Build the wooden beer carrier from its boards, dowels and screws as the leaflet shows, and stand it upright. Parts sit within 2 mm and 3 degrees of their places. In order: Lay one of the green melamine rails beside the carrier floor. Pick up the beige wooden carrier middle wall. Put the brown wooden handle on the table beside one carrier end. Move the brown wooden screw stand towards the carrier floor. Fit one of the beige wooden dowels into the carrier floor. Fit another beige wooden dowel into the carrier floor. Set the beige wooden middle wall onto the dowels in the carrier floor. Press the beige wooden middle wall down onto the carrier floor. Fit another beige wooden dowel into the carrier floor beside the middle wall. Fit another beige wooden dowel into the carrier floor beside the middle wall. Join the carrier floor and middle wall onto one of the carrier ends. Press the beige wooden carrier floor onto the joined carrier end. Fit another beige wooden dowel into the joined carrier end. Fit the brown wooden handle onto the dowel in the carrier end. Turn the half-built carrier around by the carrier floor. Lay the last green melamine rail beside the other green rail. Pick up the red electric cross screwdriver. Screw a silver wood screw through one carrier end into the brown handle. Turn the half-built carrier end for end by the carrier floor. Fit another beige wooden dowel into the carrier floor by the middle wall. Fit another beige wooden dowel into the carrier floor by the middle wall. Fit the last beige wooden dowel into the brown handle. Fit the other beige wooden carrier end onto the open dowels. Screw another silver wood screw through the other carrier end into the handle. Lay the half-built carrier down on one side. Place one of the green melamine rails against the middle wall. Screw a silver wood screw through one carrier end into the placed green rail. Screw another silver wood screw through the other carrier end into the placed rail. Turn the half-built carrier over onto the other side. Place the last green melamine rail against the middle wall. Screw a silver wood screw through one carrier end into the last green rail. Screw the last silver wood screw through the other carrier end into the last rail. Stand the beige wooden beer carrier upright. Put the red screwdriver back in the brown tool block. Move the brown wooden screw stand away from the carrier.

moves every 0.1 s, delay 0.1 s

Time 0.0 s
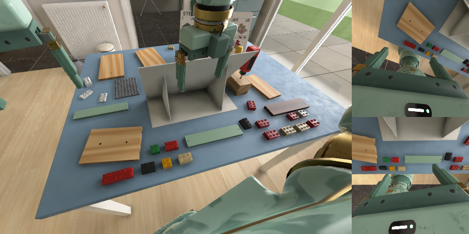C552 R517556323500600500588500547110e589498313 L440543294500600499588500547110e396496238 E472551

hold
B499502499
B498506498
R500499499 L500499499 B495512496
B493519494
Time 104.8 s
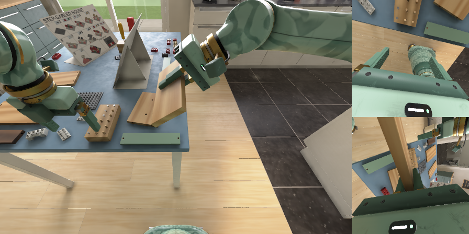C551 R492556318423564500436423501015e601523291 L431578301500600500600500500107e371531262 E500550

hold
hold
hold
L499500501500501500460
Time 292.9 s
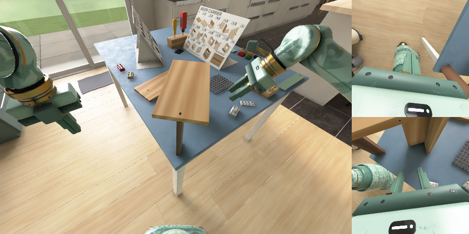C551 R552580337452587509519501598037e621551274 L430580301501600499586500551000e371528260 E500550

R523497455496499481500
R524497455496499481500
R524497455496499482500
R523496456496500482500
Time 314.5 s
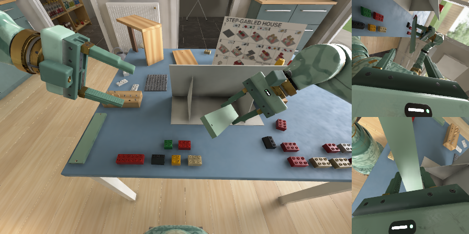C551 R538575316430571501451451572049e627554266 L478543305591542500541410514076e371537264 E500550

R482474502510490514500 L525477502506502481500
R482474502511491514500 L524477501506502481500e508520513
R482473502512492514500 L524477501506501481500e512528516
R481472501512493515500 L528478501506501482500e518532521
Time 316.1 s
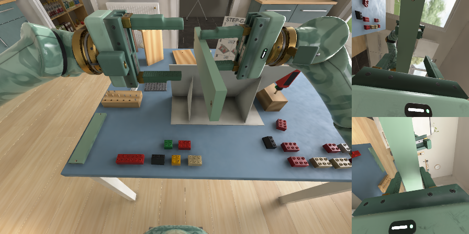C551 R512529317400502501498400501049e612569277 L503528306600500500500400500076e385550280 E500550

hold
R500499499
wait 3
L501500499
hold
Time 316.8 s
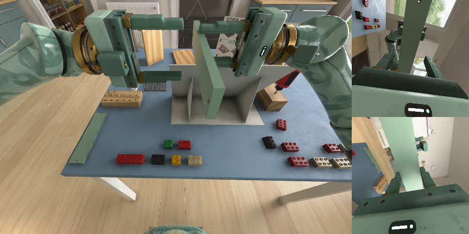C551 R511528317400500501500400501049e611569278 L503528306600500500500400500076e385550280 E500550

hold
hold
L510502499500500499500
L519505500499500498500
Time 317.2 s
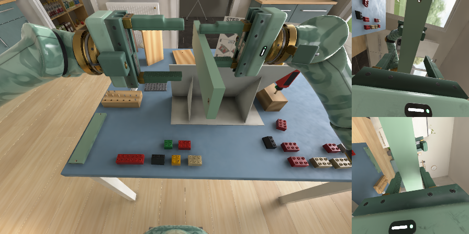C551 R511528317400501501499400501049e611569278 L504528306600500500500400500076e385550281 E500550

L523504500
L519501500
L511499499
hold
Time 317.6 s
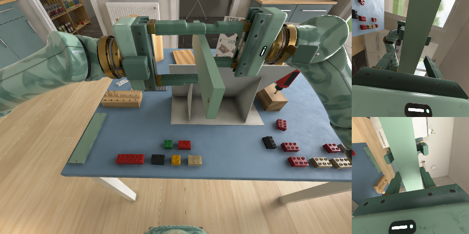C551 R511528317400500501500400501049e611569278 L513529306600498500498400501076e391550286 E500550

hold
hold
L500500499500500500460
L500500499500500500460
L500499499500500500460
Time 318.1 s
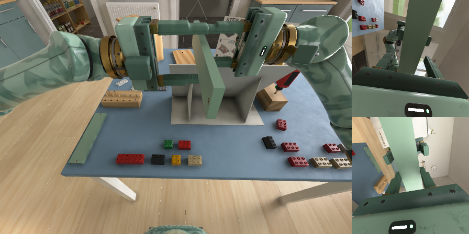C551 R511528317400500501500400501049e611569278 L513529306600498500498400501074e391549286 E500550

L500499499500500500460
L500499499500500500490
L500500499500500500490
L500500499500500500490
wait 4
R500499500501500500522
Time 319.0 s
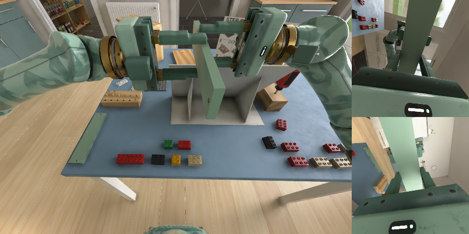C551 R511528317400500501500400501049e611569278 L513529306600498500498400501049e391549286 E500550

hold
hold
R500500499 L500499500
R507500498
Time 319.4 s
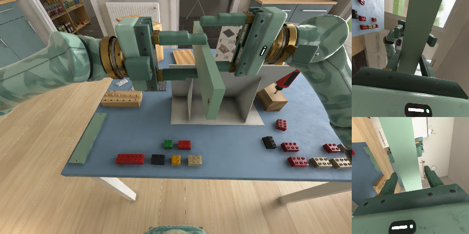C551 R511528317400500501500400500071e611569278 L513529306600498500498400501049e391549286 E500550

R520501498
R528505497503499496500
R529511496506499490500
R524515495509499486500 L495503500500500503500
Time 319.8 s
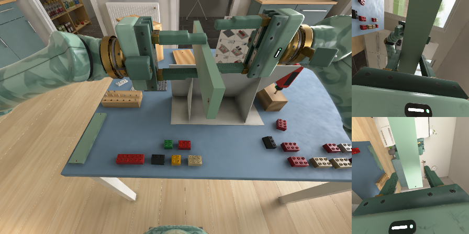C551 R521530316400507500493400496071e617567272 L513529306600498500498400501049e391549286 E500550

R519517494510498484500 L487511502500500507500
R516518493510497484500 L479520504501500511500
R515518493510497484500 L472527507501500515500
R516519494510497484500 L468531508500500518500
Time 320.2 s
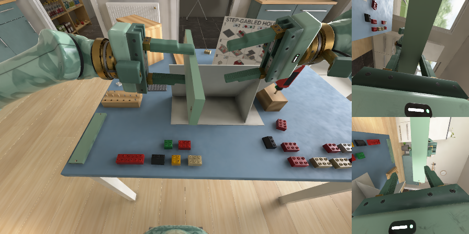C551 R529538314404529500472406481071e623560268 L505537308599513500513401500049e386548281 E500550

R517518494510496484500 L467532508500500519500
R517518494510495484500 L467533508500500519500
R517518493509495483500 L466533508501500520500
R517517494509495483500 L466533508501500520500
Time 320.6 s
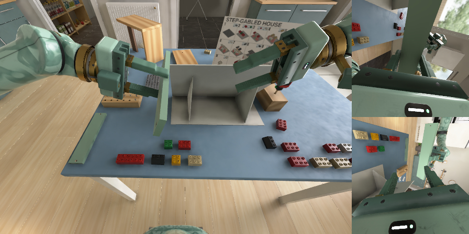C551 R535545312412548500455417467071e626556266 L492550311593536500536407500049e381545276 E500550

R517517493508494484500 L466533508500500520500e492488491
R517518494508493484500 L466533508500500519500e495489493
R518518494507493484500 L466533509501500519500
R518517493507493484500 L466533508501500520500
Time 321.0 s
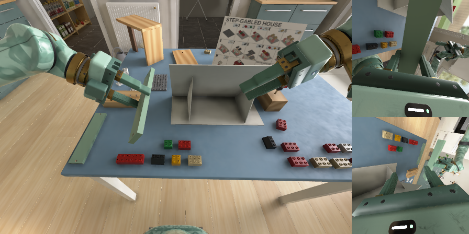C551 R542553310426567500441434453071e628551264 L478564314580560500560420500049e377541272 E500550

R518516493507492484500 L466532508500500520500
R518516494507491484500 L466532509500500520500
R518516494506491484500 L466533509500500519500
R518516493505491484500 L466533508501500519500
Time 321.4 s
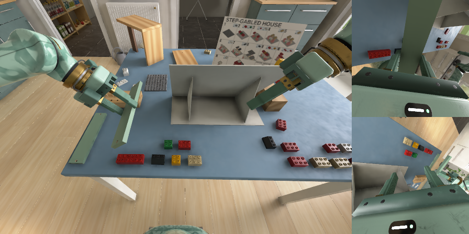C551 R550560307443582500434454440071e630547263 L464578318560580500580440499049e376539271 E500550

R518516494505491484500 L466533508501500519500
R518516494504491484500 L466532508500500520500
R519516493504491483500 L466532508500500520500
R519515493503490483500 L466532509501501520500
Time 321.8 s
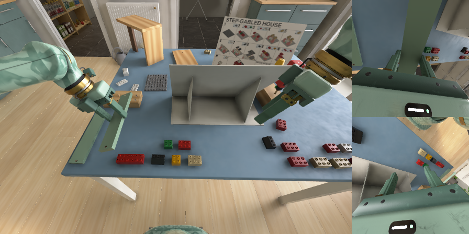C551 R557568305463593500435474429071e630544262 L449592321536593500593464499049e377539272 E500550

R519514494502490484500 L466532508501501519500
R518514494502490484500 L467533508500500518500
R518515494502490485500 L469535508500500517500
R516513494501491486500 L477533506501500514500
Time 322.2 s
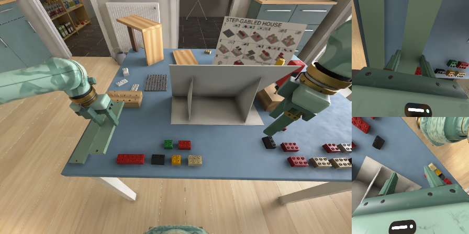C551 R565574302486599500442492419071e630541262 L435606325511599499599489498049e378541274 E500550

R513510495500493489500 L488529503501500508500
R508505497500495493500 L496524501
R504502498 L499518500
R501500499 L500511500
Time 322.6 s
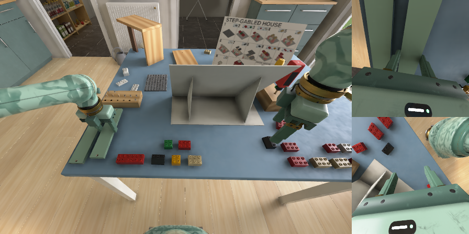C551 R570578301500600500450500414071e630539263 L430619326501600500600499497049e381546276 E500550

L501505500
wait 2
L500499499
hold
L500501499
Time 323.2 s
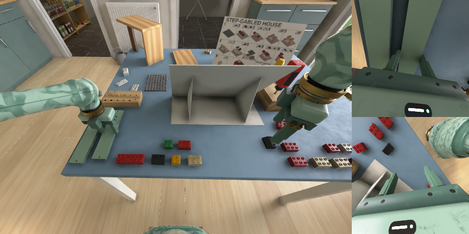C551 R570578301500600500450500414071e630539263 L430621326501600500600499497049e381547276 E500550

L500502500
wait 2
L500499499
hold
L500500499
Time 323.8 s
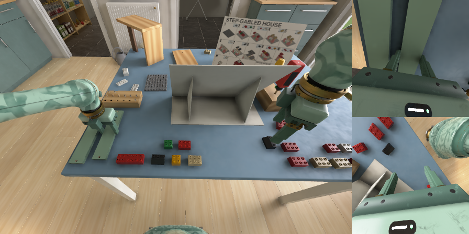C551 R570578301500600500450500414071e630539263 L430621326501600500600499497049e381547276 E500550

L500501500
L500502500
hold
hold
L500502499501500500500
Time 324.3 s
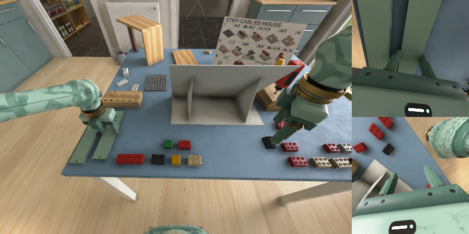C551 R570578301500600500450500414071e630539263 L430622326500600499600500498049e381548277 E500550

L500503499
L500504499
hold
hold
L500504499501500500522
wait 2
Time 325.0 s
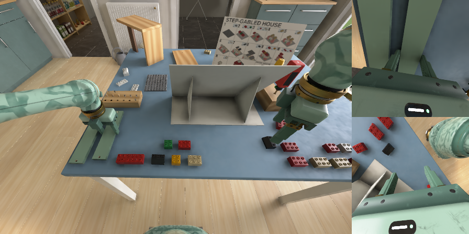C551 R570578301500600500450500414071e630539263 L430622326500600499600500498067e381548277 E500550

L500501500
L500495500
L500484499e498490499
L500471496e495484496
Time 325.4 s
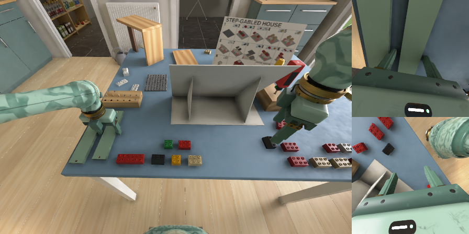C551 R570578301500600500450500414071e630539263 L430622326500600500600500498071e381548277 E500550

L500462489e492480492
L500458481
L500458474
L499459471
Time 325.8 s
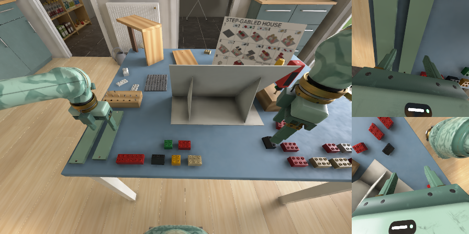C551 R570578301500600500450500414071e630539263 L430607322500600501600500498071e378540273 E500550

L499459470
L500459470
L500461470
L500466474
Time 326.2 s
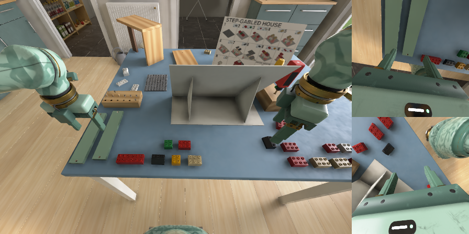C551 R570578301500600500450500414071e630539263 L430588308500600501600500498071e372531263 E500550

L500473479
L500482487
L500492494
hold
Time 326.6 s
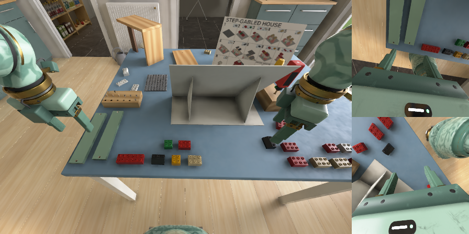C551 R570578301500600500450500414071e630539263 L430578301500600501600500498071e370528260 E500550

hold
hold
R500498499 L500497499
R500492499e499493499 L500492499e501494499
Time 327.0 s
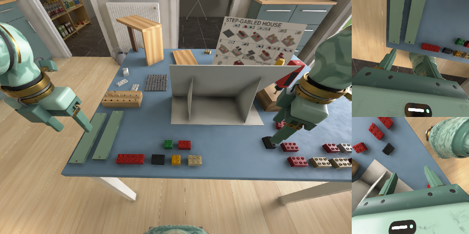C551 R570578301500600500450500414071e630539263 L430578301500600500600500498071e371528260 E500550

R500485499501500499500e499485498 L500485499e501487498
R500479499e498480497 L500479498e502482497
R500475498e498477496 L500475498e502479497
R500473499e498474495 L500473499e503476496
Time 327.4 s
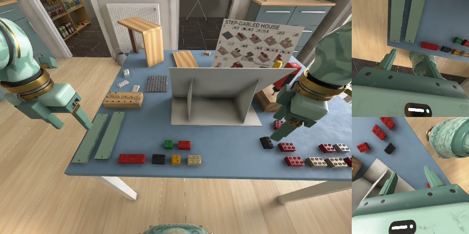C551 R570577303500600501450501414071e629537264 L430577303500600500600500498071e371526262 E500550

R500475499e498474495 L500474500e503476496
R500476500e498474496 L500476500e502476497
R500479500e498477496 L500479500e502478497
R500478500e498477496 L500479499e502478497
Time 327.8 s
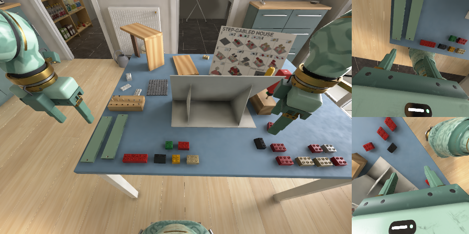C551 R570576308500600501450501414071e628536267 L430576308500600500600500498071e372526265 E500550

R500476500e498476496 L500477499e502477497
R500476500e498475496 L500476500e502476497
R500478500e498475496 L500477500e502476497
R500478500e498475496 L500477500e502476497
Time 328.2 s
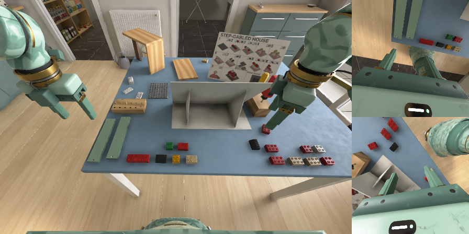C551 R570576312500600501450501414071e627536270 L430577312500600500600500498071e373526268 E500550

R500478500e498475496 L500478500e502477498
R500482500e499477496 L500482500e502478498
R500488500e499483497 L500488500e502484499
R500495500499500500500e500493499
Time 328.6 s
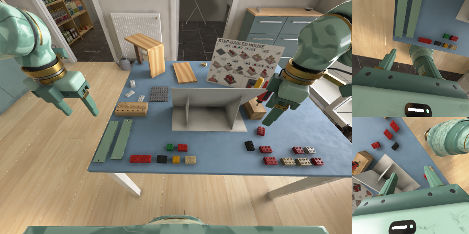C551 R570578315500600501450501414071e627537272 L430578315500600500600500498071e374528270 E500550

Re500497500 L500499500
hold
hold
hold
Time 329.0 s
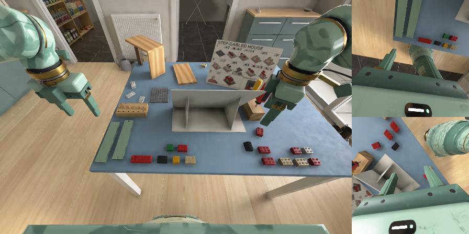C551 R570579316500600500450500414071e626537272 L430579316500600500600500498071e374529270 E500550

B500499499
B501495495
B504487487
B507478478
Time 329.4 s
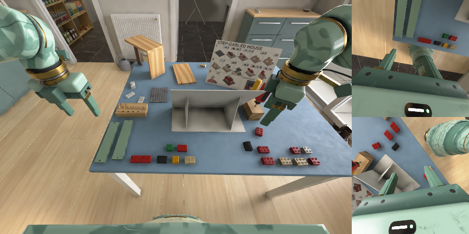C551 R570579316501600500450500414071e629537272 L430579316500600500600500498071e376529272 E500550

L504499501 B509469468
B510460460
B512452452
B513446445
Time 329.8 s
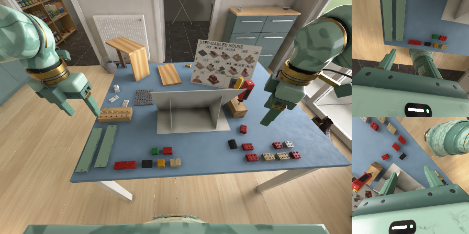C551 R570579316501600500450500414071e631537270 L430579316500600500600500498071e379529274 E500550

B514440439
B515436435
B516433432
B516431430
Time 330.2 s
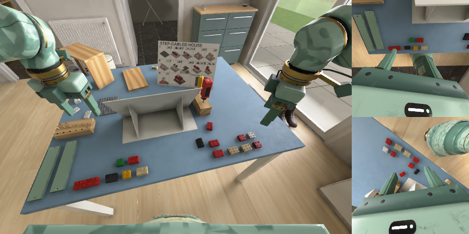C551 R570579316500600500450500414071e632537270 L430579316500600500600500498071e379529274 E500550

B516430429
B516431430
B516434434
L499499498500500500500 B515438438
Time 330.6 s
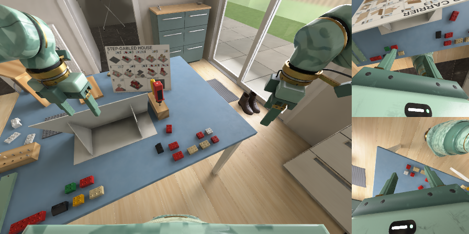C551 R570579316500600500450500414071e631537270 L430579316500600500600500498071e379528274 E500550

B514444443
B512450449
B511457456
B509465465
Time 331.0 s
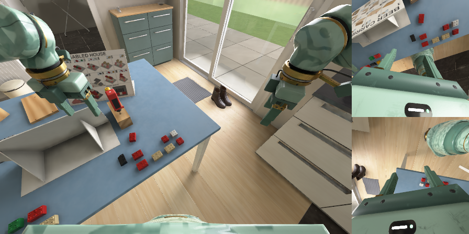C551 R570579316500600500450500414071e629537271 L430579316500600500600500498071e377528273 E500550

B507474474
B505484484
B502493493
hold
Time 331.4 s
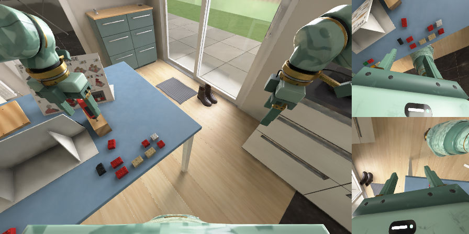C551 R570579316500600500450500414071e626537272 L430579316500600500600500498071e374528270 E500550

hold
hold
hold
L493501509500504500500
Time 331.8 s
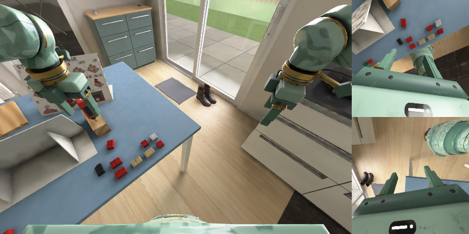C551 R570579316500600500450500414071e626537272 L430579316500600500600500498071e374528270 E500550

L483502519499508500500
L475503529499512500500
L471503535499515501500
L468504538499517501500
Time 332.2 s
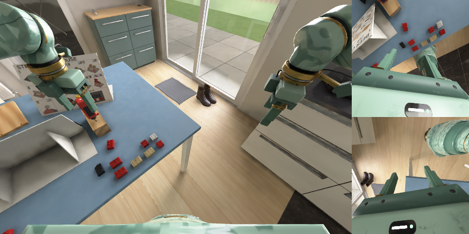C551 R570579316500600500450500414071e627537272 L424580323500600499599500487071e375530272 E500550

L467504538499517500500
L467504539500517500500
L467504539500517501500
L467504539500517501500
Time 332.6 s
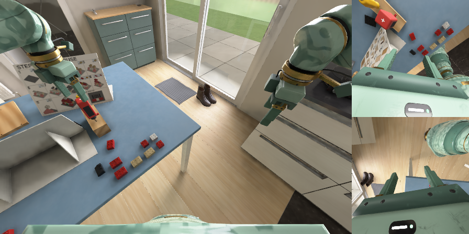C551 R570579316500600500450500414071e627537272 L409582341500600496592499460071e380534279 E500550

L468505539500517501500
L471511535500515501500
L476518529500512500500
L485523516501507501500
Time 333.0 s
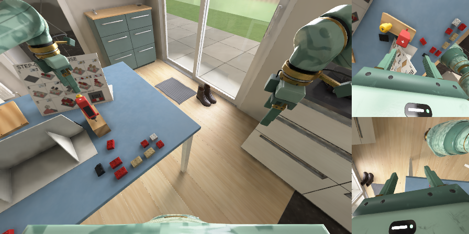C551 R570579316501600500450500414071e626537272 L397585355499600495582497442071e387537287 E500550

L494523506501503501500
L498514500
hold
L500500500
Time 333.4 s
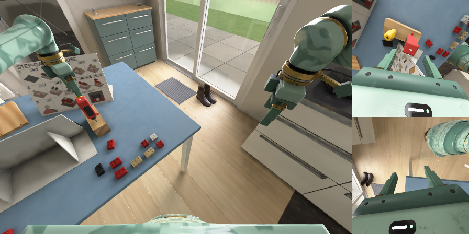C551 R570579316500600500450500414071e627537272 L393594359499600494578497437071e391541290 E500550

hold
L500501499501501500500
L501505498501505500500
L501510497502509499500
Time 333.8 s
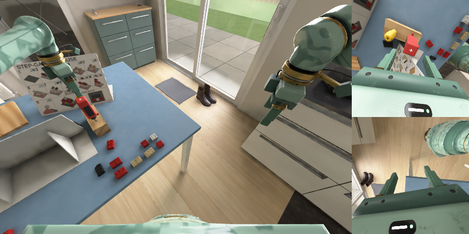C551 R570579316500600500450500414071e626537272 L393594359499600496577498436071e390541290 E500550

L501516497503510499500
L500519496502509499500
L500520497
L500520499501502500500
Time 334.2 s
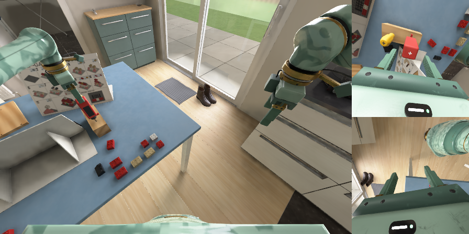C551 R570579316500600500450500414071e627537272 L394601358500600498568499426071e388545287 E500550

L500521500
L500520500500500500500
L500520499
L500520499
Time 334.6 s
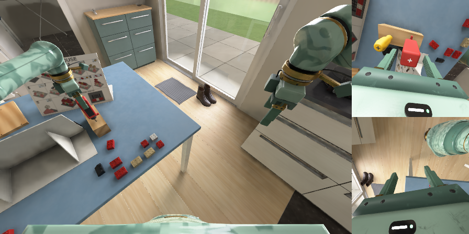C551 R570579316500600500450500414071e627537272 L394610358500600499567499426071e388549287 E500550

L501521499
L500520500
L500519500
L500517499
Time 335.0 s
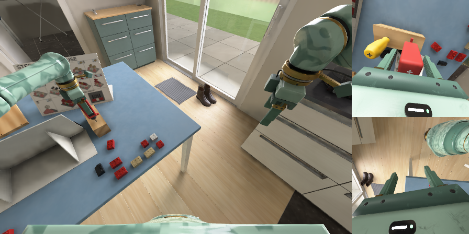C551 R570579316500600500450500414071e627537272 L394619358500600498567499426071e389553287 E500550

L500511499
hold
hold
hold
L500500500500500500460
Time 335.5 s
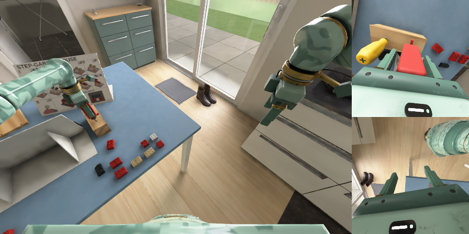C551 R570579316500600500450500414071e627537272 L394623358499600499567499426071e390556287 E500550

L500500500500500500460
L500499499500500500460
L500499499500500500490
L500499499500500500490
